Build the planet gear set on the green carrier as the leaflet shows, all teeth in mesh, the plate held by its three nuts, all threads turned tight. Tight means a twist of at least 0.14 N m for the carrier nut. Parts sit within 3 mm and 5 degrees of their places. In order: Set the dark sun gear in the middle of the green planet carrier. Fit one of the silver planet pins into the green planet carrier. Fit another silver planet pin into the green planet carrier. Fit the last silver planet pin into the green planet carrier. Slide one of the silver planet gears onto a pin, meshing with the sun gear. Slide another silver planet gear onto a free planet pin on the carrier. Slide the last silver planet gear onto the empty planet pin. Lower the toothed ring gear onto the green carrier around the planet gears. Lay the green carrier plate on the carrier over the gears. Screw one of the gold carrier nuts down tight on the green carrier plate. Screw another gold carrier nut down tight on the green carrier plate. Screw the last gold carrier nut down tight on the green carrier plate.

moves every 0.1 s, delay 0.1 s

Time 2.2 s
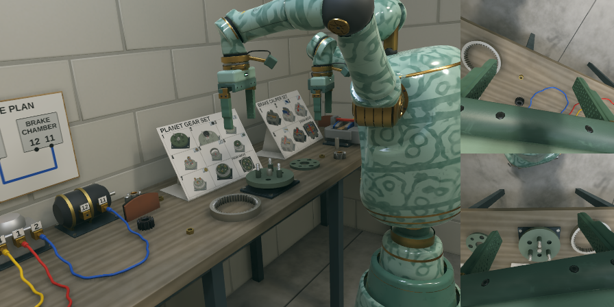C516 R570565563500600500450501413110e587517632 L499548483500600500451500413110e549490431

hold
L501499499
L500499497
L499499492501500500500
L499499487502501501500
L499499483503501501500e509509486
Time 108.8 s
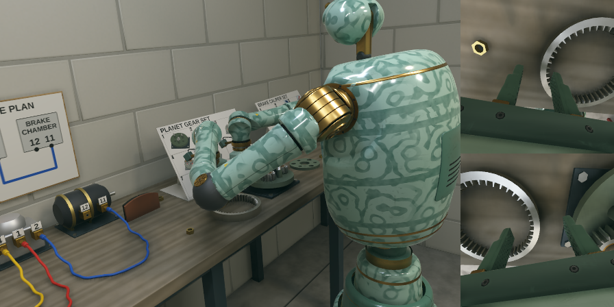C516 R501622572500600500546500589072e567565601 L473622536500600500574500567040e478585466

R499522494501501500500 L506516508
R499525495e499509494 L505522508
R500522498e500507496 L503523506
R501519499 L502520503
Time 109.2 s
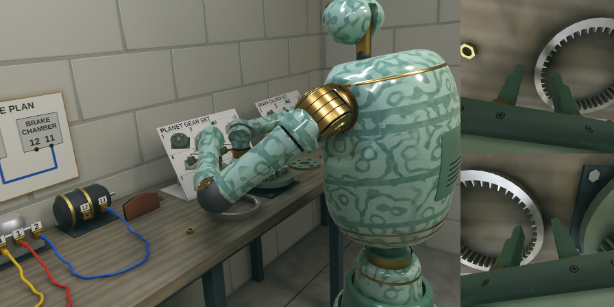C516 R500630570500600501546499589040e566568598 L475628539500600500575500567040e481589468

R501516500 L502516501
R500508500 L500513499
R500502500 L500512499
L501507500
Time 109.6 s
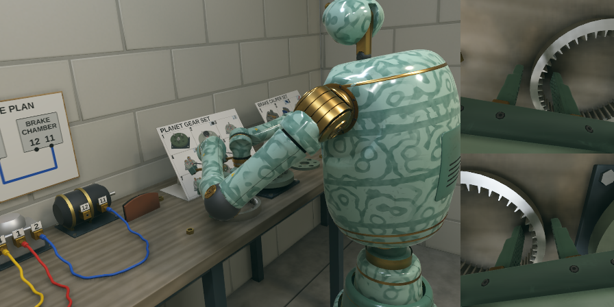C516 R500636570500600500546499589040e566571596 L475636539500600500575500567040e485593468

L501502500500501500500
hold
hold
R500500500500500500460 L500499500500500500460
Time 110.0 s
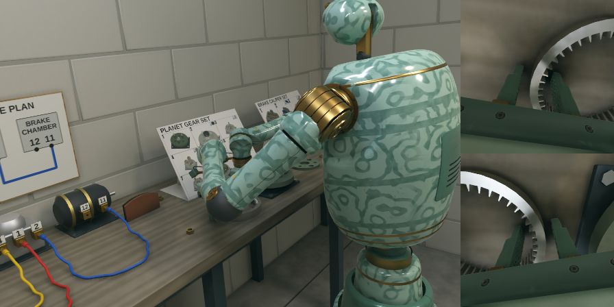C516 R500636570500600500546500589040e566571597 L476638539500600500575500566040e485594468

hold
hold
hold
hold
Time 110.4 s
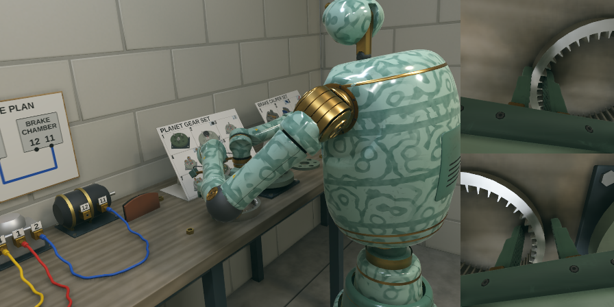C516 R500636570500600500546500589040e566571596 L476638539500600500575500566017e485594469

R501499500
hold
hold
R501498500 L500499499
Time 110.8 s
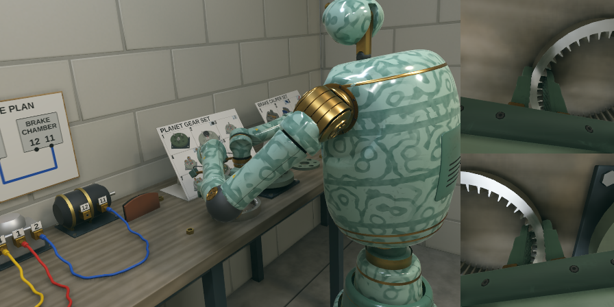C516 R500636570500600500546500589018e566571597 L476638539500600500575500566017e485594469

R501494500 L500495499
R500490500 L500490499
R500485500 L500485499
R501480500 L501481499
R501471501500501500500 L501469500
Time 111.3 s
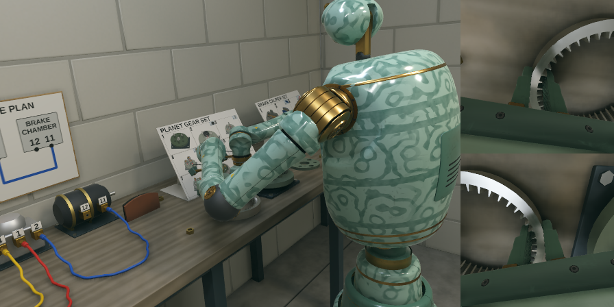C516 R500634570500600500546500589018e566570598 L475635539500600500575500566017e484593468

R501462500 L501460500
R501456501 L501455501500501500500e484475504
R503456503501502500500 L503455502e485474506
R509458511 L509459511e486473513
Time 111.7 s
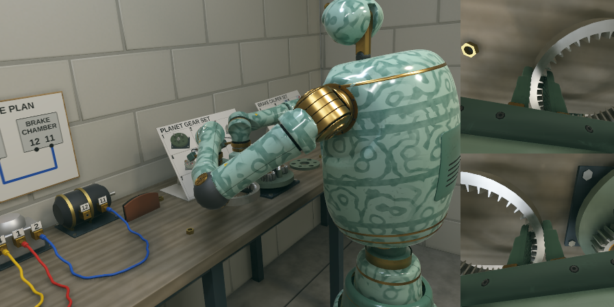C516 R500620570500600500546500589018e566562601 L475621540500600499575501566017e478584470

R516466521500502499500 L515467521500502499500e490476522
R522479529 L521479529e497485530
R525489533500502500500 L525489533e503493534
R527495534500502500500 L526495534501501500500e507498535
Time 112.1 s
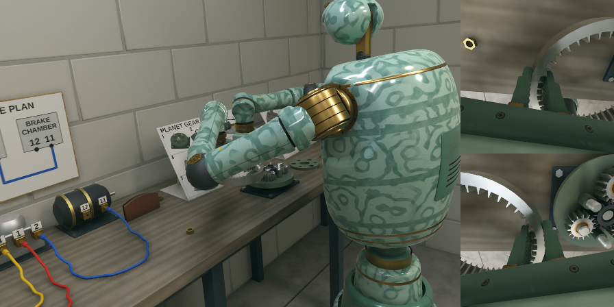C516 R506607577500600500548500588018e571554609 L481608548500600499576500565017e475575479

R527496535 L526497534e510498535
R527497535500502500500 L526497535501501499500e513498535
R527497535 L526497534e515498535
R527497535500502500500 L526497534501501499500e517498535
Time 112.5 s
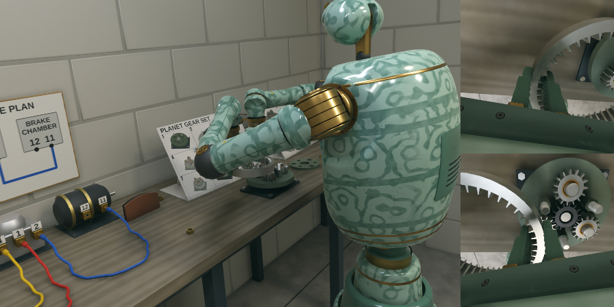C516 R518607592500600500549500587018e585553620 L492608563500600499577501564017e480574495

R527497535 L526497535501502499500
R527497535500502500500 L526497535
R526497534500502500500 L526497533
R522497529 L522497528501501500500
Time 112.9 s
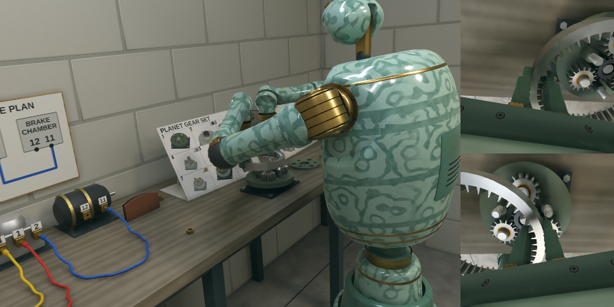C516 R529607607500600500550500587018e599553627 L503608578500600499578501562017e488573510

R517497522500502500500 L517497521
R510497512 L510497511
hold
hold
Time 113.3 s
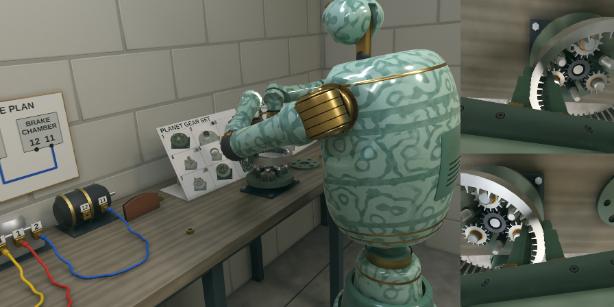C516 R537607616500600500551500586018e608552630 L510608587499600499579501562017e496572519

hold
R500506499499502498500 L498506499499501497500
R499515498498503497500 L497516499498502496500
R499519498 L497519498
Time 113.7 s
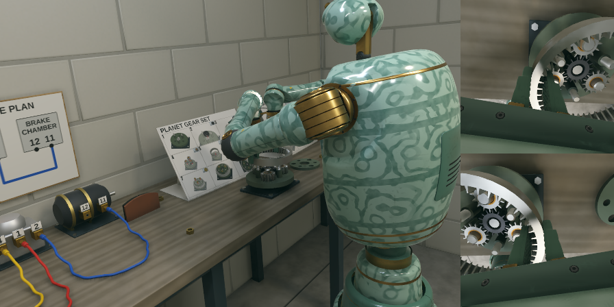C516 R537608616501600499552500586018e607552630 L510609587500600499579501561017e496572519

R500515499 L499515498
R501510499 L501509498
R501506500 L501506499e505509499
R500505500 L500505499e505508499
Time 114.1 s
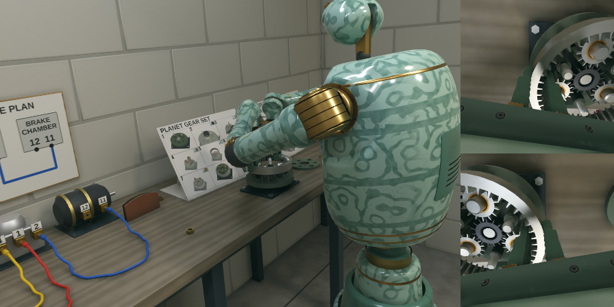C516 R536616615502600498553501585018e606556629 L509617587502600498580500560017e499577518

R500506500 L500506499e503506498
R501507500 L500507498e502505498
R501510499 L500509498e502506497
R501510499 L500509498e502506497
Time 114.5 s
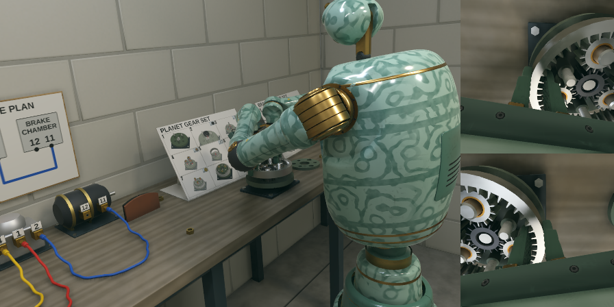C516 R536620616503600498553501585018e606558628 L509621587502600498580500560017e501580518

R501509500 L500509498e502506498
R501504500 L500504499e501503498
Le500500499
hold
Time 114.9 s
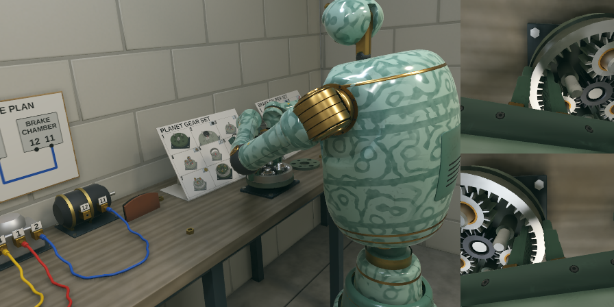C516 R536624616503600498553501585018e606561628 L509625587502600497580500560017e502582517

hold
R501500500500501500510 L500501498500500499510
R501500500500501500505 L500501498500500499505
hold
hold
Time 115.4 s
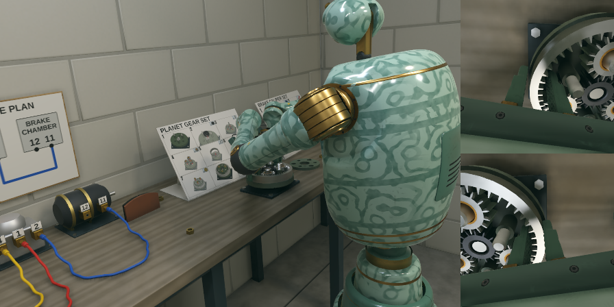C516 R536624616502600498553501585018e606561628 L509626587502600497580500560022e502582517

hold
R500500499
R500496499 L500495500
R500488499 L500488500
